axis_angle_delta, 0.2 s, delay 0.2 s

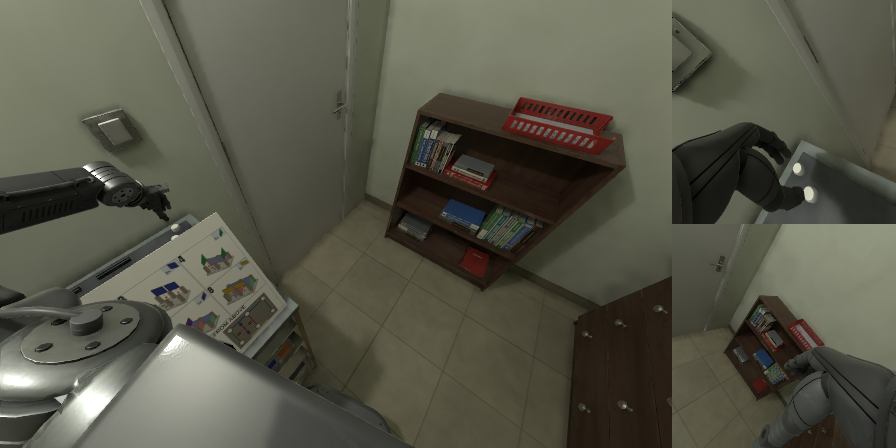R 525 -265 486, 0 0 -100, 100 0 0, 81, tips 13 -11 103, 18 89 104, 3 90 105, -10 90 102, -24 88 86. L 347 657 137, 1 -1 -100, -63 -77 0, 36, tips 13 -15 104, 20 -64 106, 5 -64 105, -8 -34 55, -18 -33 50. Base. Head 23 49. Camera 124 31 599, 61 26 -75, 39 -92 0

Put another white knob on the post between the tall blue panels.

right position: 0.1 0.1 0.0; thumb: 0.0 0.0 0.0; index: 0.0 0.0 0.0; middle: 0.0 0.0 0.0; ring: 0.0 0.0 0.0
left position: 1.8 5.4 -4.7; rotation: 0.02 0.02 1.00 19.1; thumb: 0.0 0.1 0.0; index: 0.0 0.0 0.0; middle: 0.0 0.0 0.0; ring: 0.0 0.0 0.0; little: 0.0 0.0 0.0
